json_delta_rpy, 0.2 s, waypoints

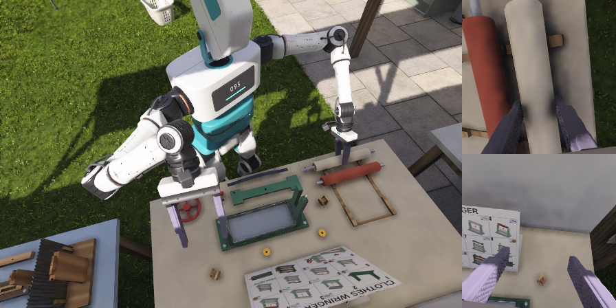R 482 -402 453, 53 -31 -79, -50 -86 0, 89. L 524 319 37, 38 -19 -91, -81 42 -42, 47. Base. Camera 656 -399 1017, -46 30 -84, 66 75 -9

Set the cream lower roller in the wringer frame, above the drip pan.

{"right": {"position": {"x": 0.1, "y": 0.0, "z": 0.0}}, "left": {"position": {"x": 0.6, "y": -0.1, "z": 8.0}, "rotation": {"roll": -0.1, "pitch": -0.2, "yaw": -0.1}, "grip": 0.29}}
